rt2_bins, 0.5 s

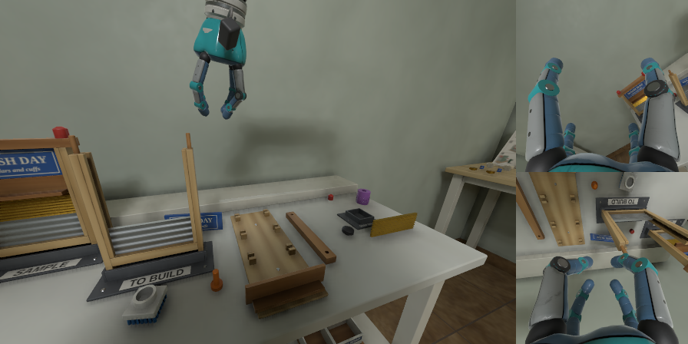R 484 -182 337, 31 7 -95, 84 44 31, 39, tips 0 -26 123, 26 0 123, 0 26 123, -26 0 123. L 388 323 533, 93 -36 -7, -36 -93 8, 126, tips 0 73 123, 73 0 123, 0 -73 123, -73 0 123. Base. Head -34 17. Camera 153 -53 318, 79 -54 -30, -57 -82 0

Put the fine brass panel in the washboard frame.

0 94 41 112 114 111 124 175 128 128 128 128 128 128 128 128 128 128 128 128 128 128 128 128 128 128 0 128 128 128 128 128 128 128 128 128 128 128 128 128 128 128 128 128
